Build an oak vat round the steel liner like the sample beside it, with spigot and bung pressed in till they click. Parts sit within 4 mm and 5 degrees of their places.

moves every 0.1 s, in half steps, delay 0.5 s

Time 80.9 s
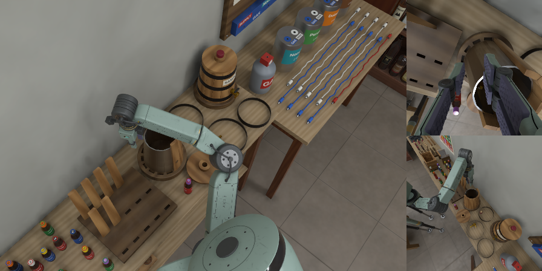C560 R457823425506599510543489590027e536794398

R466500422501612498500e465502501
R461496411499606498500e466502499
R456494398499598498500e464500497
R453490388499580498500e457498495
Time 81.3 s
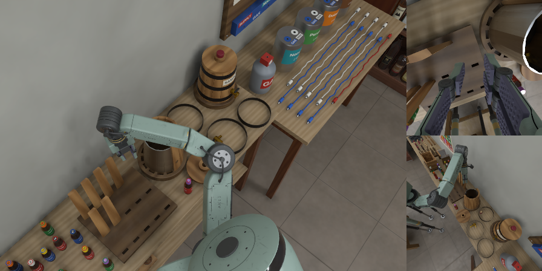C560 R451825411513599503594487532027e528792397

R456490392500558500500e455500496
R464492414498532501500e461500494
R477496444e472502495
R488496470e483502498
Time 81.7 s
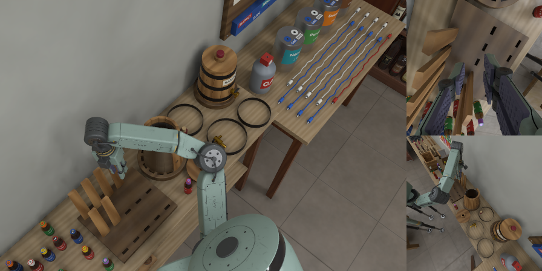C560 R443824393513599494590485459027e521791397

R495498491
R500500500500500500500
hold
R501504502500500500494
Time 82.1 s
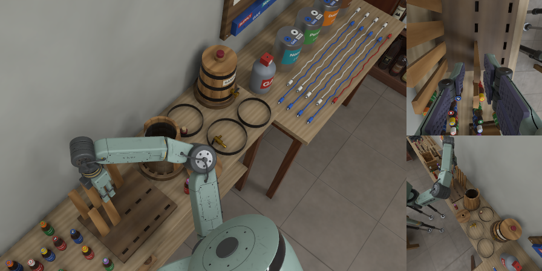C560 R436822376512599490576485436027e515791396

R502516499
R503532497
R505542497
R505538497501500502500
R504524499
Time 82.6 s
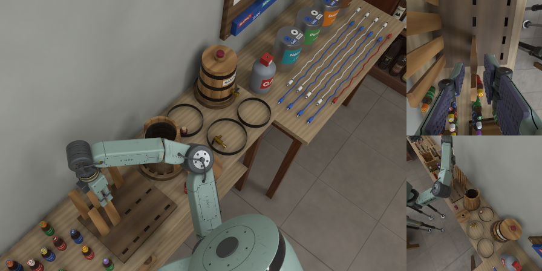C560 R435822374512599490575485436026e512791395

hold
hold
R499500498500500500479
hold
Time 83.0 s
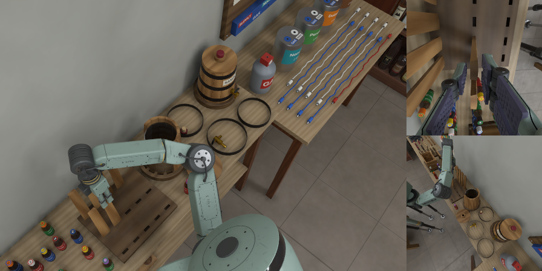C560 R436828373512599490576485436021e514793397

hold
hold
hold
hold
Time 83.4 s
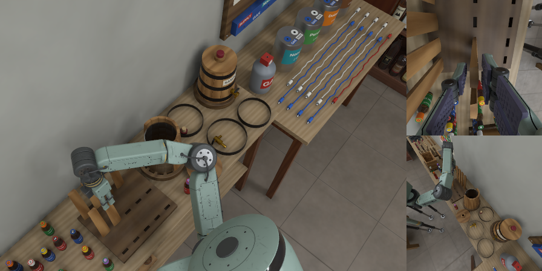C560 R437831373511599490576486436021e515794398

hold
hold
R500498500
R502490499
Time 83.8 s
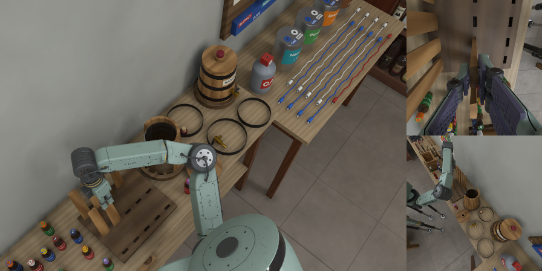C560 R436831373511599490576486436010e515794398

R502480499
R503476497502500501500
R501478498
R502486499
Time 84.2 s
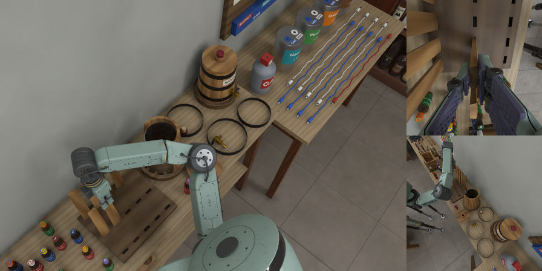C560 R437831373511599490576486436009e515794398

hold
hold
hold
R501494504500486500500
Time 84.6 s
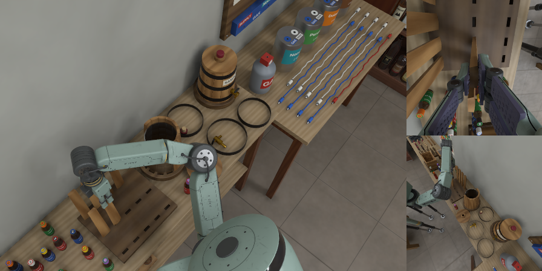C560 R437827372510599491576487436009e515793397

R505490511500468500500
R514488527500438500500e492528517
R522490542502414501500e501528518
R528494557502396501500e520512511
R531496560502390499500e535494501
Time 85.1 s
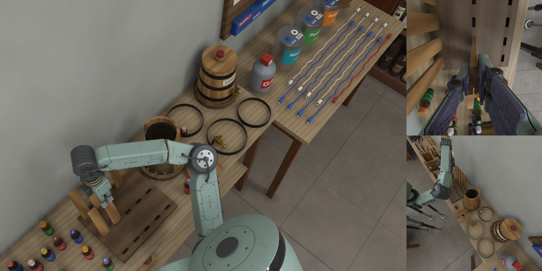C560 R437826373510599491576487436009e515792396

R531496562500384500500e541492499
R528496565500382500500e542500503
R525496564500384500500e539508508
R523496562499386498500e536516511
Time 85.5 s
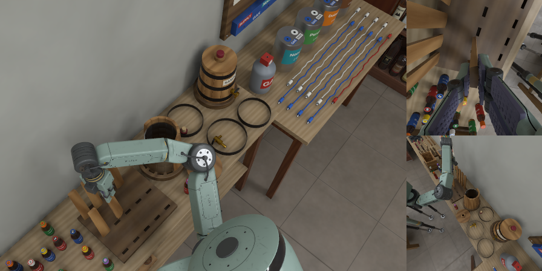C560 R440824379512599497597488479009e516796399

R521496563499384498500e535522513
R519496563498384499500e533528516
R515498562498386501500e529530515
R513498563498386501500e523530515
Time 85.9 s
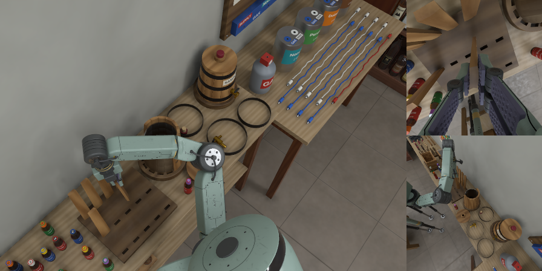C560 R446823390510599506587488548009e522796400

R512496567500384500500e518530514
R511496572500384500500e512528513
R511498578500384500500e507524511
R510500584500390500500e500518508
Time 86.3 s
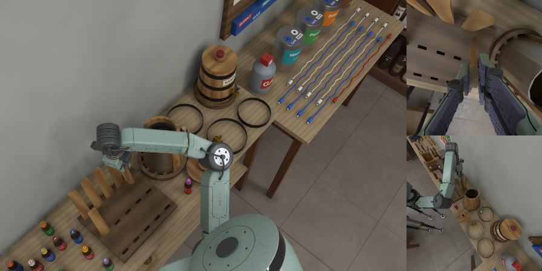C560 R450822403504599511524489596009e529800402

R514504598499406498500e493510504
R519506607501426498500e486500502
R518508590502456499500e491490496
R513506563502482499500e495482491
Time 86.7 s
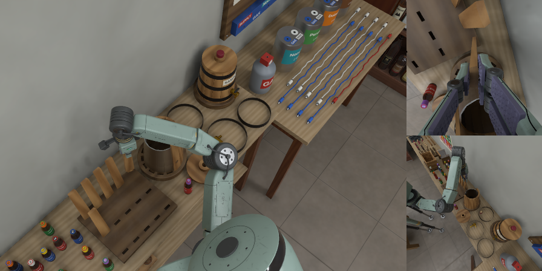C560 R453822417495600508447490584009e534806405

R506502529e500484492
hold
hold
hold
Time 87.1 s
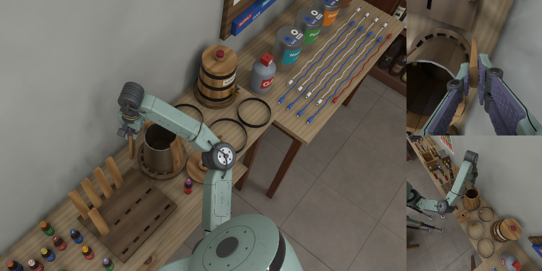C560 R456822437492600502406492533009e532809407

R514500498
R528500495
R535502493502500499500
R531502494
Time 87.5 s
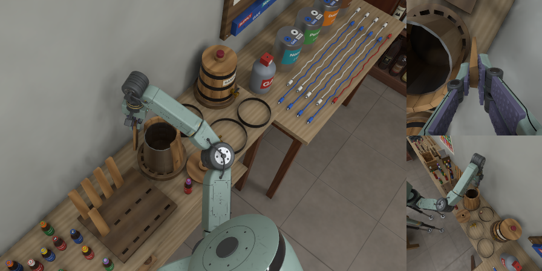C560 R457823445492600502404492525009e531806405

R517508495
R506512498
R500516500
R500516500
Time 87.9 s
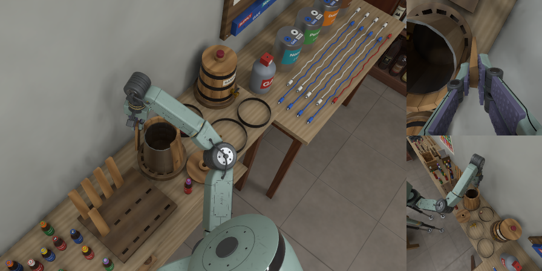C560 R461823445492600503404491525009e536807405

R500516500
R499516498
R499510498
hold
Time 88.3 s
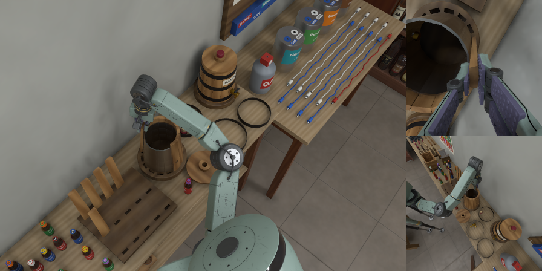C560 R464825444492600503404491525009e539807405

hold
R500500500500500500517
hold
hold
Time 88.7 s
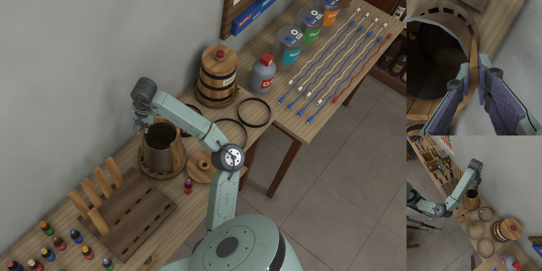C560 R464828444492600503404492525009e540809406

hold
hold
hold
R500498500
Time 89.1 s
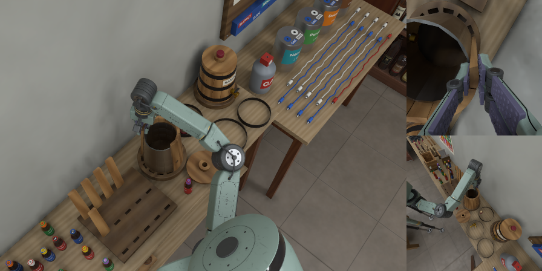C560 R464829444492600503404492525015e541810406

R502482499
R501464498
R499458490
R493464481500506500500
R489480474500528500500
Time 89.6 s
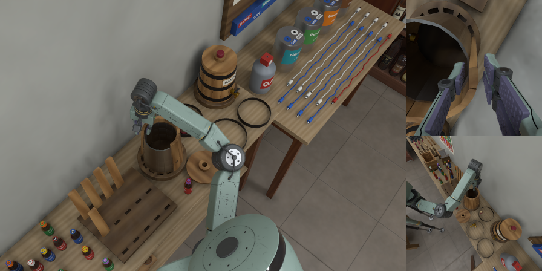C560 R464829444492600503404492525027e541810406

R485494467500552500500
R477504452500580500500
R472506441501600502500
R468508436501610502500
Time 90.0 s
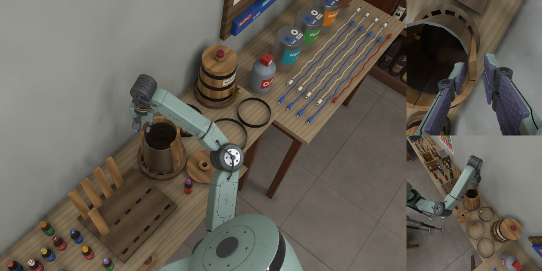C560 R464821442492600503404491526027e539805404

R471508439501614502500
R472508441501614502500
R472508441500614500500e475462478
R472508441500614500500e466480490
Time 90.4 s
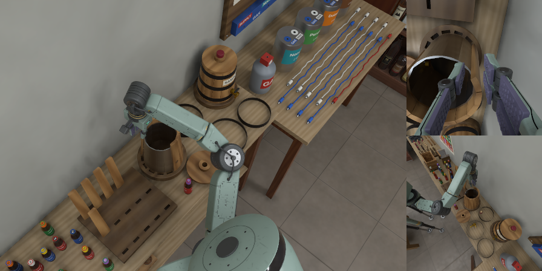C560 R460821434494600507423491563027e539802403

R472508441502612499500e459496501
R472508441502614499500e455502504
R471506439501614498500e453502502
R471504438501614498500e452502500
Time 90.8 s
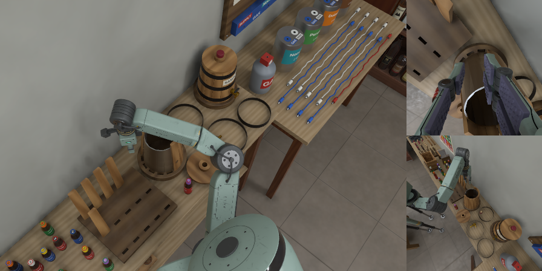C560 R453823420502599510503490599027e536792397

R468502436501614498500e454502500
R467500430501614498500e456502499
R465498423499612498500e458500497
R456498408499608498500e453502494
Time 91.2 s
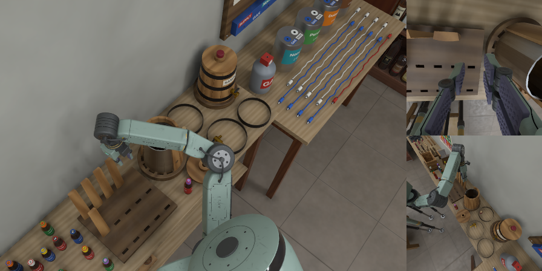C560 R448824409509599508567488573027e530791397

R449494396499600498500e448500491
R444490387499580498500e441500489
R449490389500556500500e440500485
R460492413500530500500e451502486
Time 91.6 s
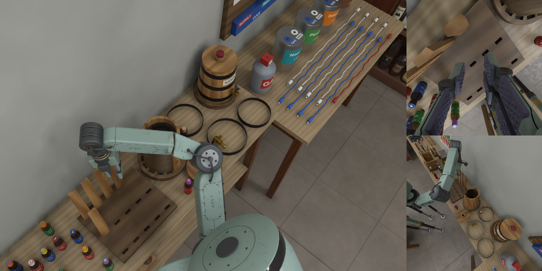C560 R442825395514599499599486502027e520792397

R475494445500512500500e464500489
R487496475
R495500491
hold
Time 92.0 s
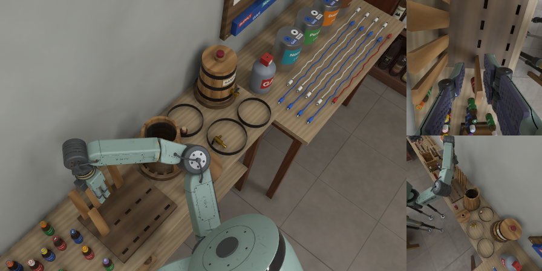C560 R430823371512599491579485440027e506791394

hold
R502516499501500502494
R503534497
R505544497
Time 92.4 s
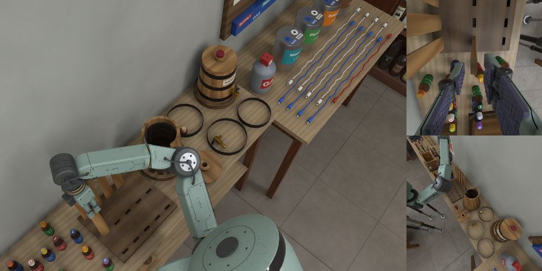C560 R427822363512599491575485436027e501791392

R505538495
R503522497
R501508498
hold
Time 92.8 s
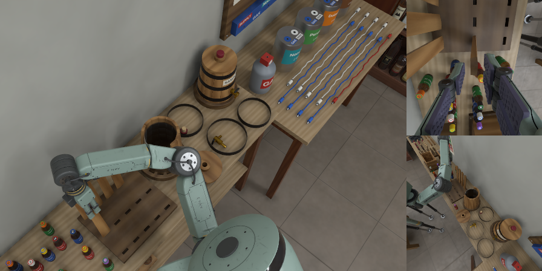C560 R427824363511599491576486436024e502792393

R500500500500500500479
hold
hold
hold
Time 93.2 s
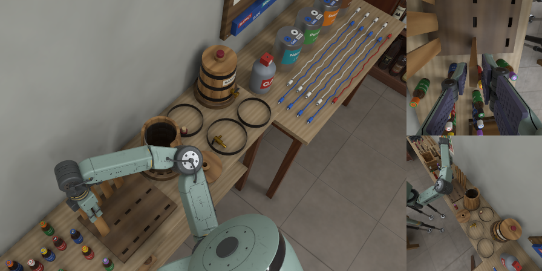C560 R427831362511599491576486436021e504794395

hold
hold
hold
hold
R500498500
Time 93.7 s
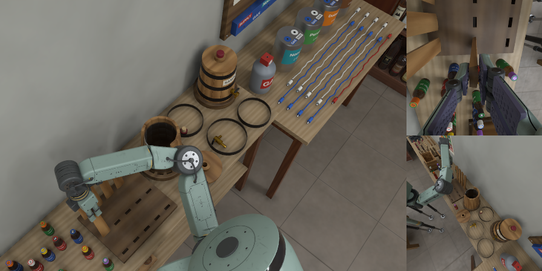C560 R428831362511599491576486436010e504794395

R502490499
R501482498
R503476497501500502500
R503478497
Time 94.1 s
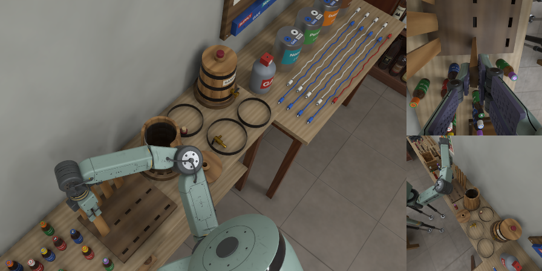C560 R428831362511599491576486436010e504794395

R502486499
hold
hold
hold
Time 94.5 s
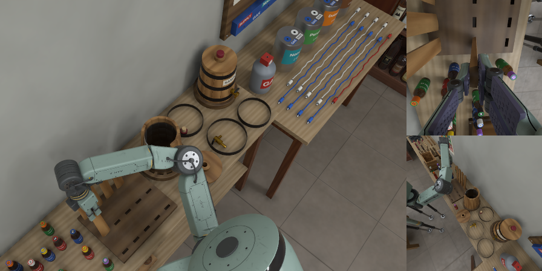C560 R428829362511599491575486436009e504793395

R501494504500486500500
R505490511500468500500
R513488524500438500500e489526513
R520490536501410502500e495532518
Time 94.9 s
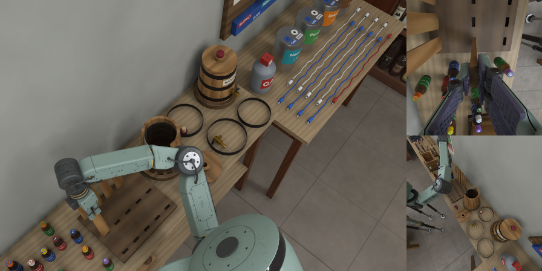C560 R428826362510599491576486436009e504792394

R525496547501394502500e514514515
R531498552500388500500e533494508
R531498554500384500500e543490505
R529498554500386500500e544498509
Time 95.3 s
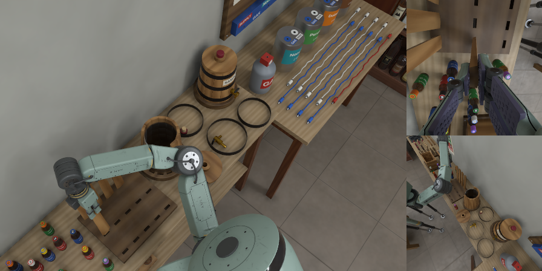C560 R428825363511599492582487444009e503792394

R527498555498386501500e545506513
R527498555498384501500e546514517
R529498552498382501500e546520519
R526498551498384499500e543524520
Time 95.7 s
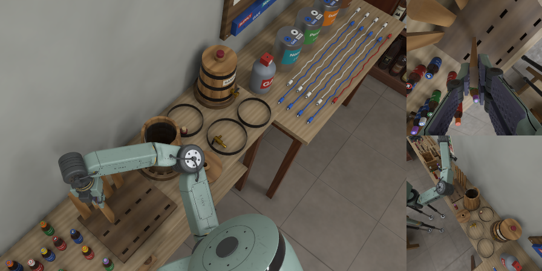C560 R434824373512599502597488521009e508795397

R527498553498384499500e542526518
R527500555498384499500e542528518
R527500555496386499500e540528516
R526498557496384499500e537526513
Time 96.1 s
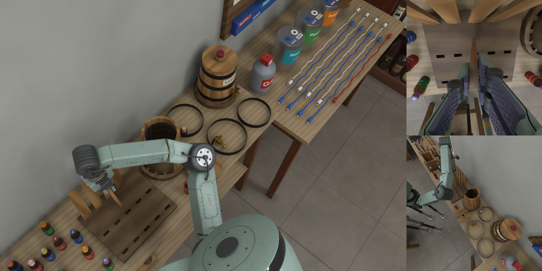C560 R439823383508599508559489580009e515797400

R524498560498384499500e534522510
R525500562498384499500e529516507
R523500570498388499500e526512503
R524500581498392501500e521506501
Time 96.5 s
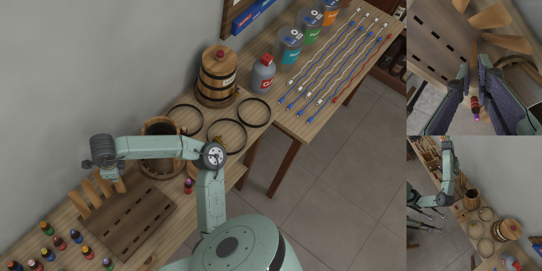C560 R445823394500600510481491598009e524802404

R524500597501406502500e515504500
R525502607501426504500e508500500
R519502594501454504500e503492497
R513500569e506480490
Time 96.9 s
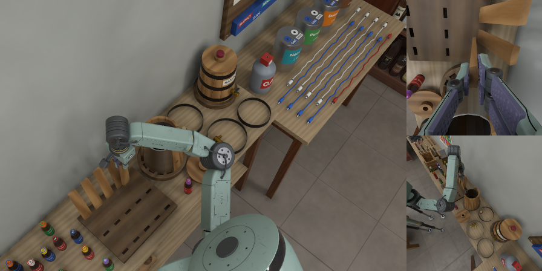C560 R450823406495600504415493552009e532807406

R506498536504496501500e506482490
Re505492495
hold
hold
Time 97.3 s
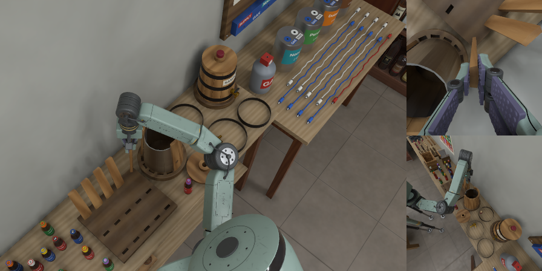C560 R455823425493600498401493489009e534808406

R513500503
R526502505
R535502507
R531502506
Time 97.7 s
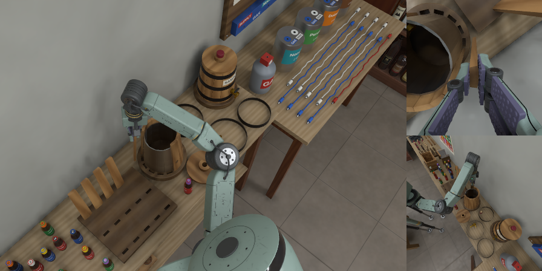C560 R457823435492600499402491481009e535806405

R520506505
R507512502
R500516500
R499518498
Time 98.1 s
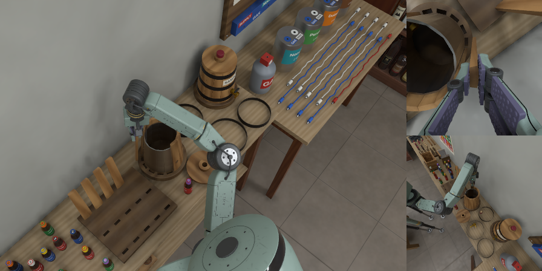C560 R460823435492600499402492481009e537806405

R500518500
R500516500
hold
R499502498
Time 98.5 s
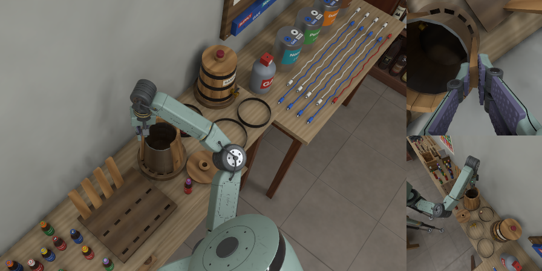C560 R464825436492600499402492481009e541808405

hold
hold
R500502500500500500517
hold
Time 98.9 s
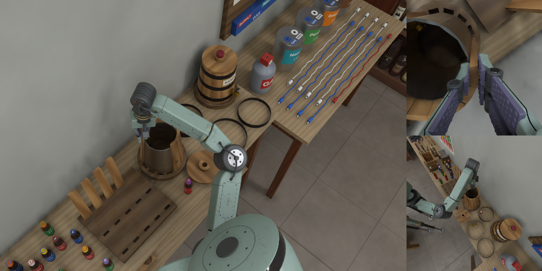C560 R464829436492600499402492481009e543809405

hold
hold
hold
hold
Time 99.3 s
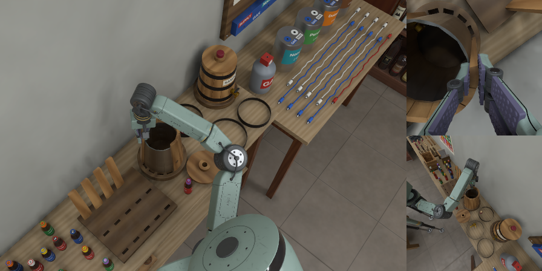C560 R464829436492600499402492481009e543809405

R500496500
R502478501
R502460499
R499458496500502500500
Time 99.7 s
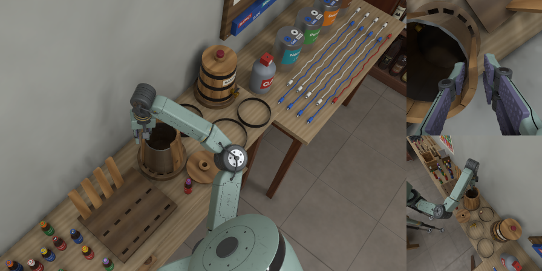C560 R464829436492600499402492481026e543809405

R497468495500510500500
R490480492500536500500
R487488489500562500500
R481496482501590502500
R478500481501606502500
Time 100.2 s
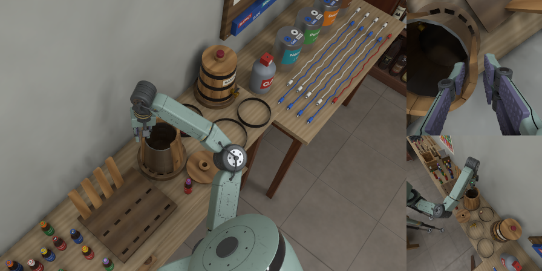C560 R464823436492600499402492481027e541806404

R476502482499614502500
R477504483498618501500
R479506483498618501500e483480490
R479504483500616500500e478488496
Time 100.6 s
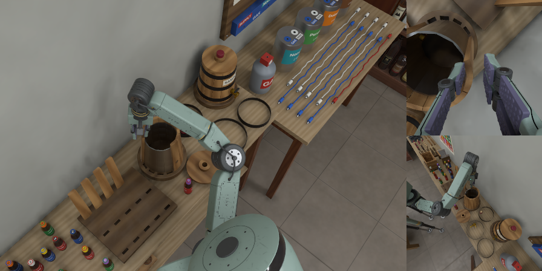C560 R462820434492600501401492512027e540801402

R479506483500616500500e471496502
R479506483498618501500e468494498
R479506483498616501500e466500503
R479504483498618501500e466492497
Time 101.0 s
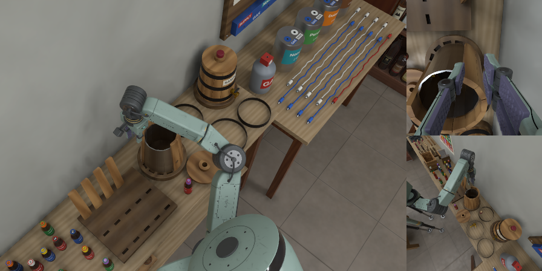C560 R457820430495600507441491580027e538795399

R479506483498616499500e467488492
R479504483498616499500e467490492
R476504480498618499500e466498499
R476504480498616499500e469502500
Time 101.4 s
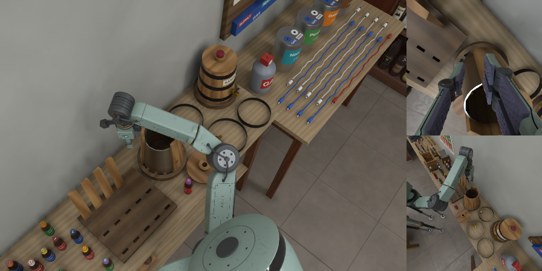C560 R453821427502600508519492598027e532794399

R473504478497618497500e469502500
R468502475497616497500e470502498
R461500469499610498500e470502498
R460498465499594498500e472502497
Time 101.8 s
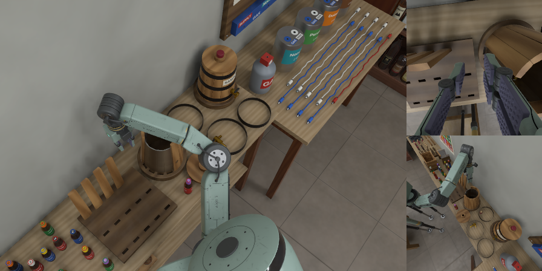C560 R449822424507600503580492560027e526792398

R460496467499566498500e470500498
R465496470499538498500e472500495
R479498483e482500496
R492498492500504500500e494500500
